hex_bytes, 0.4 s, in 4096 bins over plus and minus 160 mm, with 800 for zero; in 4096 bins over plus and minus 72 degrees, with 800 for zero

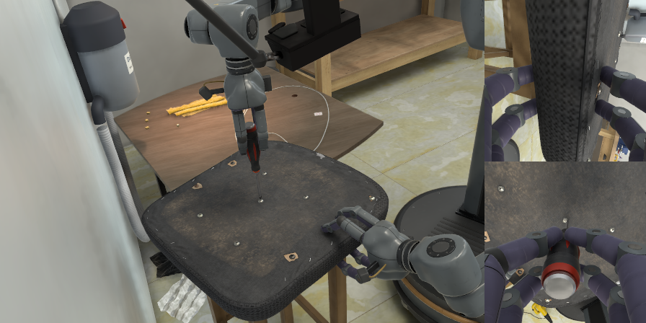R -47 509 855, 0 100 0, -10 0 99, 1, tips 23 -12 174, 22 9 173, -22 7 172, -22 -10 173. L 125 706 724, -55 42 72, -26 -91 33, 64, tips 22 46 175, 22 -37 175, -22 -37 175, -22 45 175. Camera 873, -7 54 84, 99 14 0

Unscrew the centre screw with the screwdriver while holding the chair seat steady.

80F7AD7EF800800800FFF800800800800800800800800800800800800800800800800800800AD1800800800800800800800800800800800800
